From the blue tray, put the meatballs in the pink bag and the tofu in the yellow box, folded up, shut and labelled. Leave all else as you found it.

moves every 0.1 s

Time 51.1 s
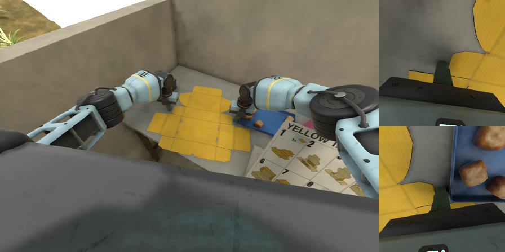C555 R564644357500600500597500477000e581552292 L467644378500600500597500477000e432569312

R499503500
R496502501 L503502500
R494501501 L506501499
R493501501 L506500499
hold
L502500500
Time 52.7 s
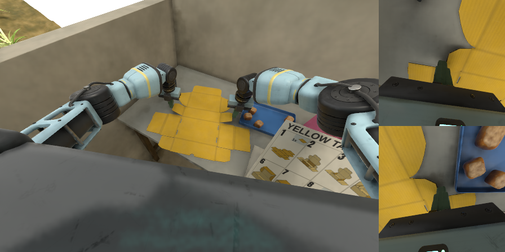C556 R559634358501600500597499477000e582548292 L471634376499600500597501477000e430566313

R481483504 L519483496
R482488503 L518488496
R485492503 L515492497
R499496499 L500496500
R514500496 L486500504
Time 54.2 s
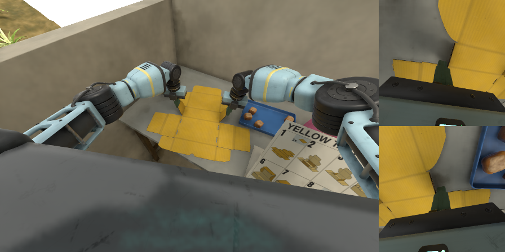C556 R548632360490599502597510477000e579547293 L482632373510600498597490477000e432566312

R470498507503500514500e499508499 L530499493497500485500
R470506506503500516500e499515499 L529506492496500484500
R473513506503500511500e491518500 L527512493497500490500
R478516506 L523516495
R484518504 L516518497
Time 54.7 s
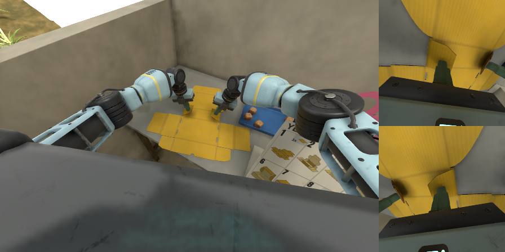C556 R534637364473596506594528478000e574555293 L496637370527596493594473478000e438570311

R492518501 L508518498
R499503500 L500503500
R506486499500500499500 L493486501
R515475497499500496500 L485474503501500503500
R522471495498500493500 L479471505502500507500e481483507
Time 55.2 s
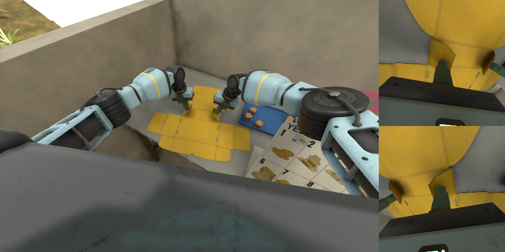C556 R537633363477597506595524478000e575553293 L493633371523597495595476478000e437570311

R530470493497500490500 L471471507503500511500e481479508
R534472492497500488500 L467472508502500512500
R522483495498500492500 L478483505501500508500
R507494498 L492495501
L499501500
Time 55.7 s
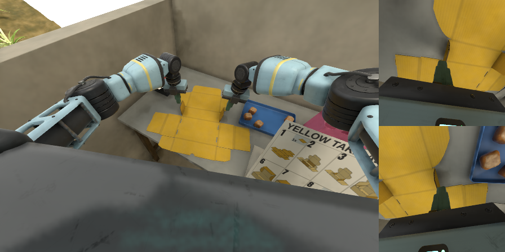C556 R548623360490599502597511477000e582542292 L482623373510599498597490477000e430562314

hold
hold
hold
R504499482499500498500e514485495 L489499485500500501500
R508498463499500497500e529474489 L477498470501500503500
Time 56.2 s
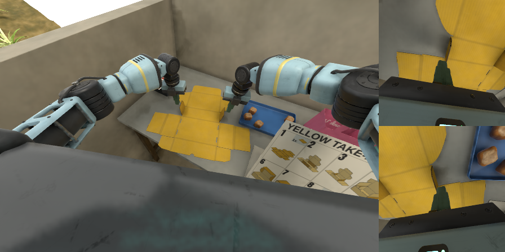C556 R549623355492600502597508477000e584540291 L479623369509600498597491477000e426562313

R510496454500500497500e535473485 L469497462501500503500
R511496446499500496500e538480481 L466496456500500503500
R513498441498500496500e538485479 L463498452500500504500
R511499440498500496500e536493478 L463500450500500505500
R507507441498500496500 L467509449500500504500
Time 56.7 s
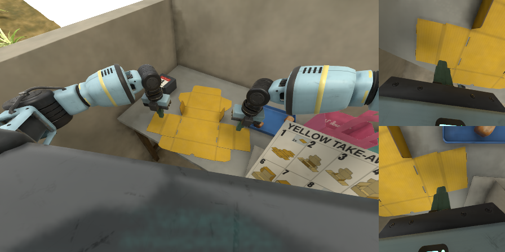C556 R554622324499600500597501477000e604529281 L460622344501600501597499477000e397563304

R500523447e519513488 L476523452
R494534456e512525493 L485534457
R492536466e505526498 L492536465
R493530475e503526498 L495531474
R497529482e503528498 L497526485
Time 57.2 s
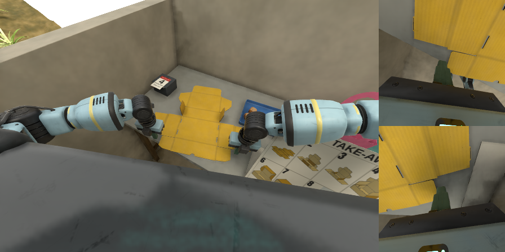C556 R551639305500600500597500477000e610541278 L454639325500600500597500477000e386570295

R500520494 L500519494
R501515498 L500515498
R500511500 L499511499
hold
hold
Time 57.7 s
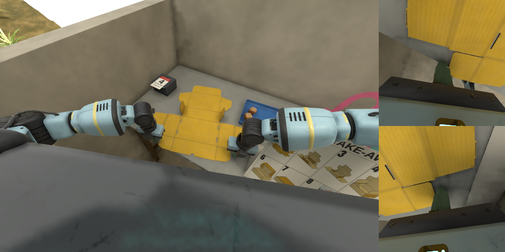C556 R551644304500600500597500477000e610547278 L454644325500600501597500477000e385572293

R496502501500500500500 L504501500
R493501501 L507501499
R490501502 L509501498
R491499502 L508499498
R493492502 L507492499
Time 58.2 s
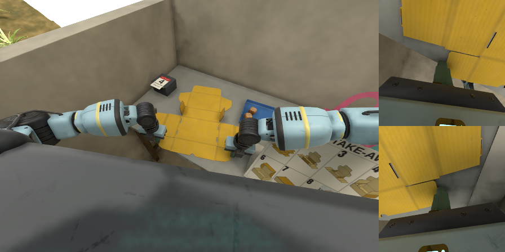C556 R549643304501600499597499477000e608547279 L456644324499600500597501477000e387573294

R494483502 L507483499
R490478503 L510478498
R488478503 L512478496499501499500
R484480504 L515480496e507493508
R482482504 L518483496e509494509
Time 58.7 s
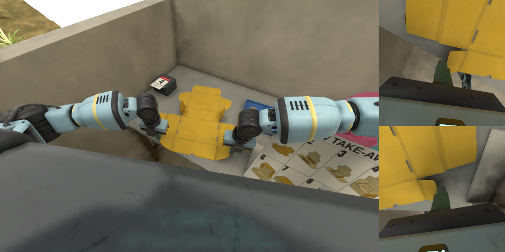C556 R545632306501600500597499477000e607542280 L460632323499600500597501477000e389570297

R482487505 L518488496
R486492504 L514492497
R500496500e502494499 L500496500
R515499497 L485500503
R520507496 L480508505
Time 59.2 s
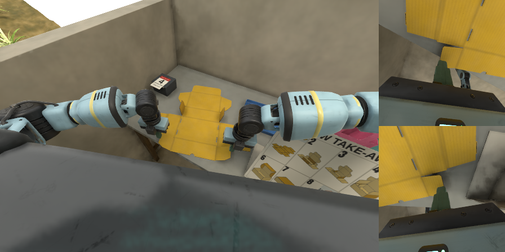C556 R545629305500600500597500477000e607538280 L460629323500600500597500477000e389568297

R517517496 L483517504
R510526497 L490525502
R502525500 L498525501
R491509503 L509509498
R483492504 L517491496
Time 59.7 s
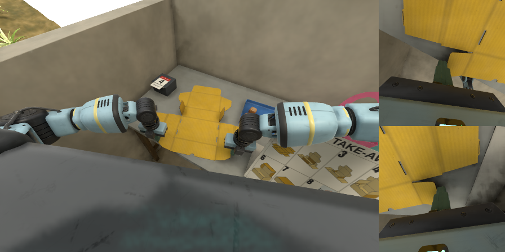C556 R547637305501600500597499477000e608545279 L458638323499600500597500477000e388572295

R478484505501500503500e490492507 L523484495500500497500
R473486506502500507500e493494505 L527487493499500493500
R469492507502500510500 L530493492497501490500
R469495508503500511500 L529495493497501489500
R470499508504500514500 L530498494497500486500
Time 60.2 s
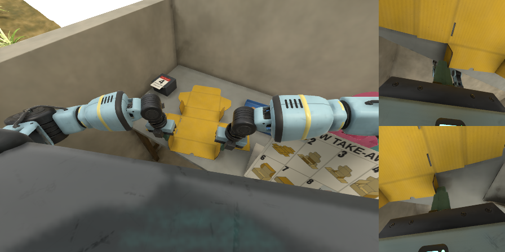C556 R532631308485599504596515478000e605543281 L473632320515599497596485477000e392573297

R470506506504500516500 L530505492496500484500e502509497
R474512506502501511500 L526512493497500489500
R479516505e485513508 L522516495
R484519504e484510508 L515518497
R491517502 L508517498
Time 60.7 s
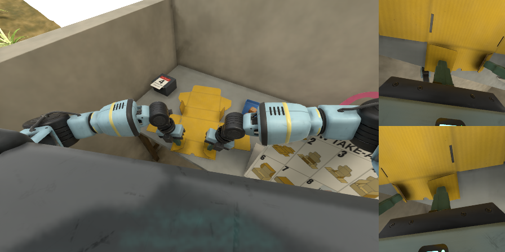C556 R521639311473596506593527477000e600551283 L485639317527596493593472478000e397578297

R500503500 L501503499
R506485498 L494486501500500501500
R514475497500500496500 L486475504501500504500
R521472495498500492500 L479472505502500508500
R529470493497500490500e511470495 L470470507503500511500
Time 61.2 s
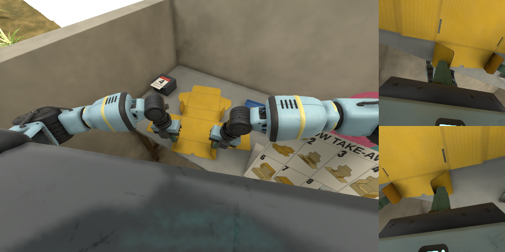C556 R527629309481598505595520477000e603546282 L478629319519598496595480477000e394574298

R534471493497500489500 L467472508503500511500
R523482495498499492500 L478483505501500507500
L492495502500500503500
R501501499499500499500
hold
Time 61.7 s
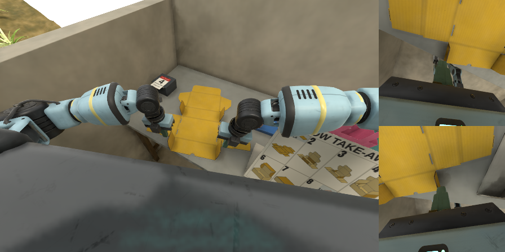C556 R535623307490599502597511477000e607538280 L470623321511599498597489477000e391568299

hold
hold
hold
R508498512500490499540 L506498495501511501540
R516496523501479498540 L513496490501523501500
R519496526501476499540 L516495488502526501500
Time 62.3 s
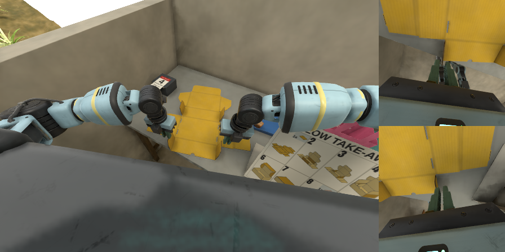C556 R539622313491600502599509492015e607537280 L473622319509600497591490461021e393568301

R519496525501476499540 L515495488502526501500e514495510
R519496526501476498540 L515494489502527501500
R519495527501476498540 L515494489501526501500
R519496526501475498540e496498503 L515495489501526502500
R519496526501475498528e495498503 L514495489502526502500
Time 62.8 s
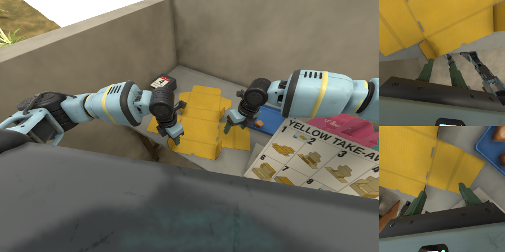C556 R549620327494600500592506538087e607537280 L481619312505600497561494421040e402566306

R519496526501476498500e494500504 L514495489502526501500
R518496526501476498500 L515495489502526501500
R518496526501475498500 L515496489501526501500
R519495526501476498500 L515495489501526501500
R518496525501477498500 L515495489502526501500
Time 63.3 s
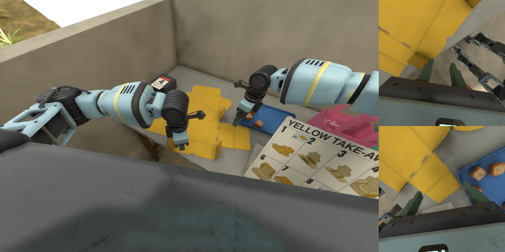C556 R560617341498600499566502575101e603538282 L489617306501600498515498401040e412564310

R516497522501479498500 L514495490502524501500
R510498514501487499500 L508497494501515501500
L502499498500505500500
hold
hold
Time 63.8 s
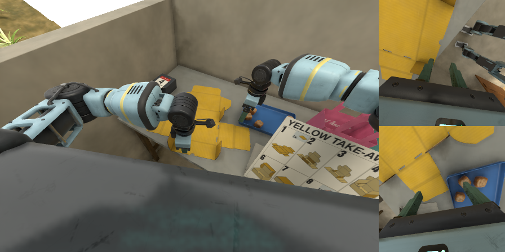C556 R564616348500600500549500587101e601540284 L493615304500600500492500400040e417563312

B500500501
B501499510
B503499526
L500500500 B505498543
B506497555
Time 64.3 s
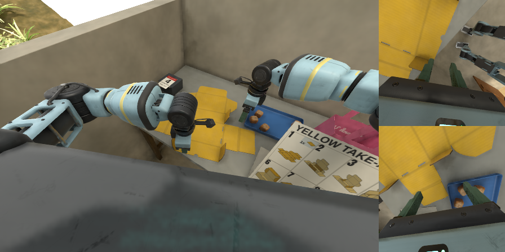C556 R564616348500600500550500587101e601539284 L493615304500600500492500400040e416563312

B506497561
B506497561
B505498555
B504498542
B503499525
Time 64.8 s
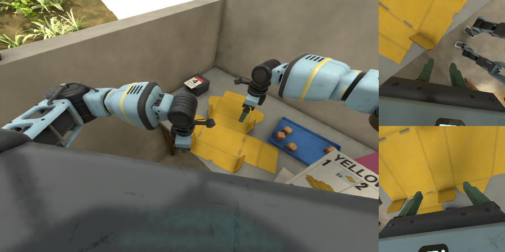C556 R564616347500600500550500587101e601539284 L493615303500600500492500400040e417563311

hold
hold
hold
hold
hold
hold
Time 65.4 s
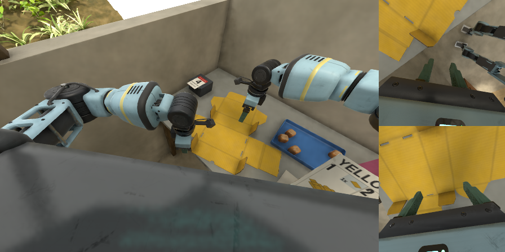C556 R564616348500600500550500587101e601539284 L493615303500600500492500400040e417563312

Re498495501
Re496489502
Re495486503
Re494486503
hold
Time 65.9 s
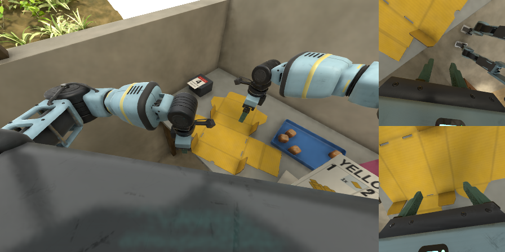C556 R564617347500600500550500587101e599534285 L493615303500600500492500400040e417563312

hold
hold
hold
hold
R495525502 L498517499500509500500
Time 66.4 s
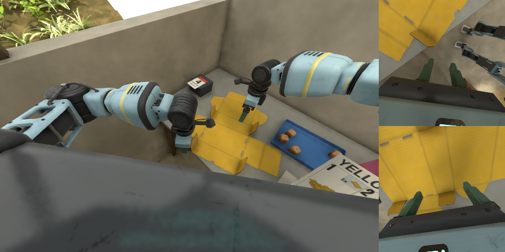C556 R564617348500600500550500587101e599534285 L493616304500600500490500400040e417563312

R491549504e483528510 L497534498500518500500
R492554502e482531509 L498535497500523500500
R496542502e487526505 L499526497500525499500
R499532500 L500522496500520499500
R500524499 L500521498500512500500
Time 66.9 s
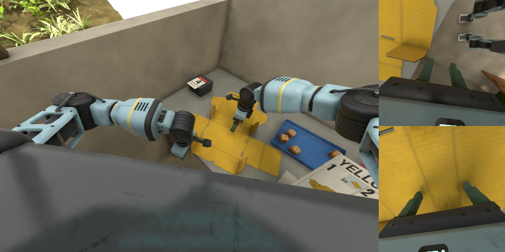C556 R561641349500600499550501587101e591548288 L492632302500600500453500412040e416569309

R500515501 L501516500
R500512500 L501512501500501500500
R500509499 L501506501
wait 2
L500500501
hold
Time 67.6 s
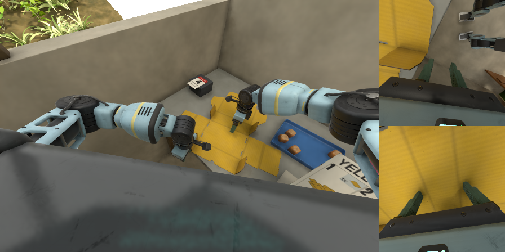C555 R562643350500600501550500587100e591551289 L492637302500600500450500413040e417571309

L500500502
hold
L501499502
L501499502
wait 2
L503500506
